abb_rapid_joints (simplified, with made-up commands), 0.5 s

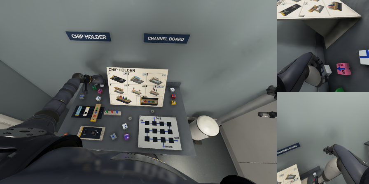R joints -2 24 63 133 83 -88 38, 378 -392 411, 51 72 -47, 86 -47 22, 96, tips 15 -12 123, 21 106 124, 4 106 125, -13 107 122, -28 104 102. L joints 21 44 -15 64 80 -50 -92, 594 451 47, 40 22 -89, -49 87 0, 13, tips 15 -27 124, 16 -66 125, 6 -44 72, -10 -40 64, -21 -39 57. Torso joints 847. Base. Head 12 54. Camera 122 15 698, 57 12 -81, 21 -98 0
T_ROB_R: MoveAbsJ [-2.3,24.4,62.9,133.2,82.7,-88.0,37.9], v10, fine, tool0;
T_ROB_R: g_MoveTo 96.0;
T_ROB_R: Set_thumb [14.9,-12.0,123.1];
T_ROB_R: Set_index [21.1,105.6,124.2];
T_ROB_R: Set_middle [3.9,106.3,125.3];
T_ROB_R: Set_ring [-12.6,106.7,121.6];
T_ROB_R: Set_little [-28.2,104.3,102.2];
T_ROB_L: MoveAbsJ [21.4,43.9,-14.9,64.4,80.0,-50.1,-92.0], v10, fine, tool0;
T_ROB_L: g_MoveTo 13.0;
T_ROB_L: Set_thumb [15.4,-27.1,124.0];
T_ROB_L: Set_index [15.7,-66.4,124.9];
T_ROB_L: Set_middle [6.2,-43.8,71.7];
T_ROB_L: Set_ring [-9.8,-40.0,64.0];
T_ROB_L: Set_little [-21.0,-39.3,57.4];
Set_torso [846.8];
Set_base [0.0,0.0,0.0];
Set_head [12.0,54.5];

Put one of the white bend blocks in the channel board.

T_ROB_R: MoveAbsJ [-2.3,24.5,62.9,133.1,82.6,-88.0,37.9], v10, fine, tool0;
T_ROB_L: MoveAbsJ [5.6,54.7,-7.4,82.1,92.2,-59.5,-100.5], v200, fine, tool0;
T_ROB_L: g_MoveTo 0.3;
T_ROB_L: Set_thumb [17.0,-48.0,118.1];
T_ROB_L: Set_index [18.4,-46.3,118.9];
T_ROB_L: Set_middle [6.3,-43.8,67.1];
T_ROB_L: Set_ring [-9.7,-39.9,59.4];
T_ROB_L: Set_little [-20.8,-39.4,53.4];
Set_head [12.0,54.4];
